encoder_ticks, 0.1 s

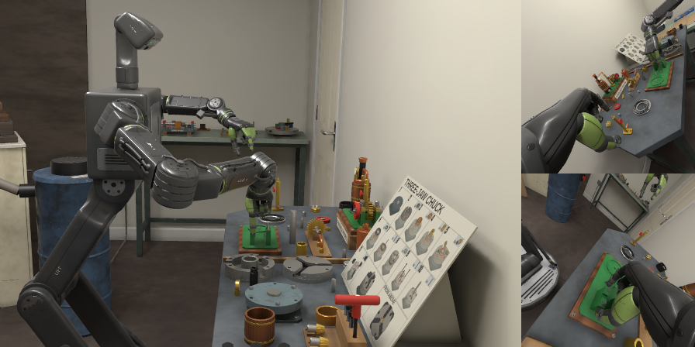R joints 60 55 -71 111 98 -61 -44, 391 -137 68, 0 3 -100, 0 100 3, 32, tips 14 13 124, 15 76 125, 6 45 63, -10 43 56, -22 41 51. L joints 96 106 -98 121 133 -42 -55, 366 333 206, 27 -31 -91, -61 68 -41, 35, tips 15 -13 125, 15 -81 126, 6 -43 74, -10 -40 66, -21 -39 60. Torso joints 449. Base. Camera 359 -1664 546, 3 98 -21, 100 -3 3
2729,2676,1244,3309,3167,1356,1543,32,14,13,124,15,76,125,6,45,63,-10,43,56,-22,41,51,3139,3258,934,3426,3563,1570,1428,35,15,-13,125,15,-81,126,6,-43,74,-10,-40,66,-21,-39,60,449,0,0,2048

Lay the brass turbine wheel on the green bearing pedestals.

2746,2681,1256,3320,3179,1338,1558,37,14,12,124,14,82,125,6,45,69,-10,42,61,-22,39,56,3139,3258,934,3426,3563,1570,1428,34,15,-13,125,15,-81,126,6,-43,74,-10,-40,66,-21,-39,60,449,0,0,2048
